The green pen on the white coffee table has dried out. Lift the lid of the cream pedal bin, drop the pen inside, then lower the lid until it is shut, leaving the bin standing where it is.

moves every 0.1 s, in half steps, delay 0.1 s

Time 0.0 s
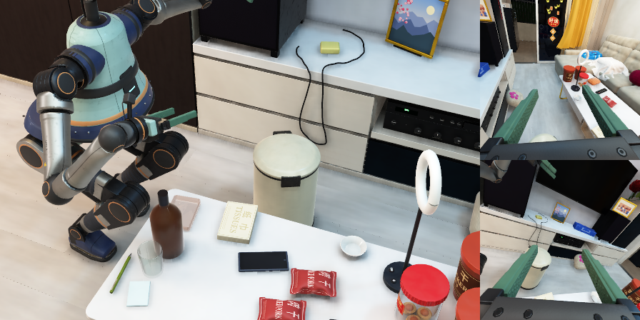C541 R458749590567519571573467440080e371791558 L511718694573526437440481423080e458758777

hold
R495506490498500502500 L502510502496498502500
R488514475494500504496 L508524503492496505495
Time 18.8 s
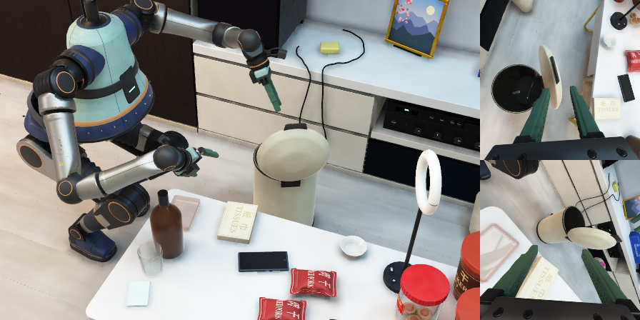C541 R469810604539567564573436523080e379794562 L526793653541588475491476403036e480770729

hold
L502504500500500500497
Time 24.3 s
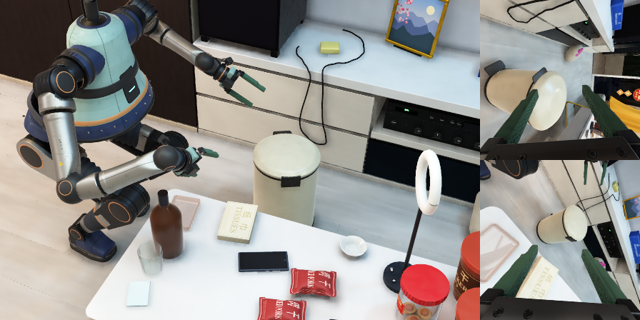C541 R469810604538567564573436523080e379794562 L510835726582553478551415487080e406788782

Le500502498
hold
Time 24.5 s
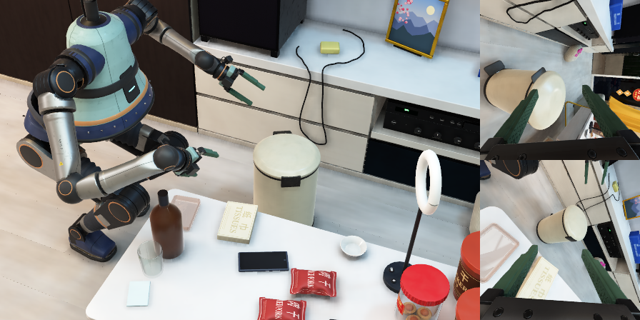C541 R469810605538567564573436523080e379795563 L510834726582553478551415487080e406788782

hold
hold
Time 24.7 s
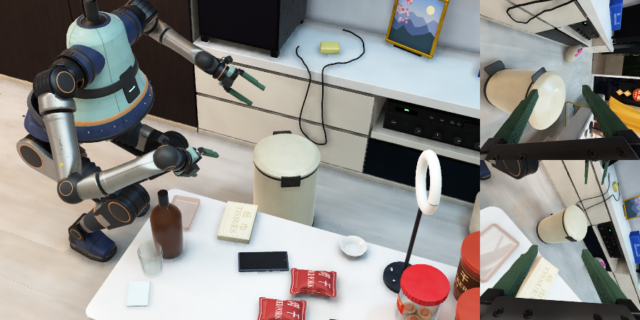C541 R469810604538567564573436523080e379795563 L510834726582553478551415487080e406788782

hold
hold
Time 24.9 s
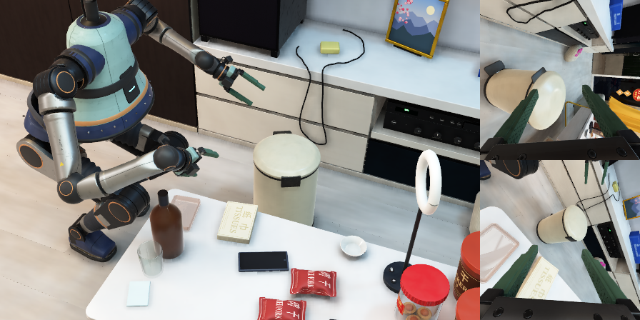C541 R469810604538567564573436523080e379795563 L510834726582553478551415487080e406788782

hold
hold
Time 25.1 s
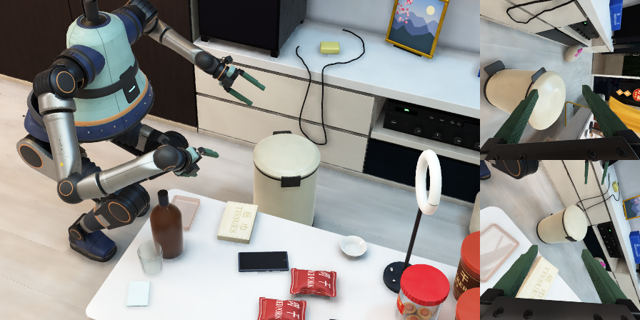C541 R469810604538567564573436523080e379795563 L510834726582553478551415487080e406788782

hold
hold
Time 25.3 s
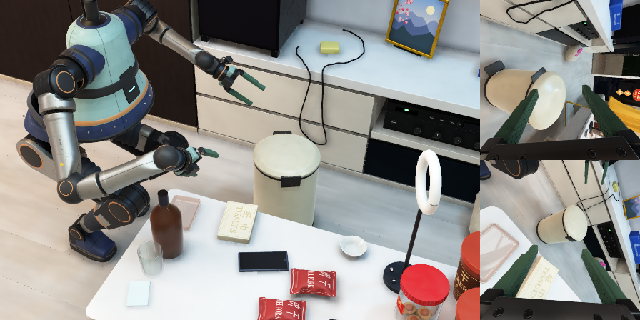C541 R469810604538567564573436523080e379795563 L510834726582553478551415487080e406788782

done
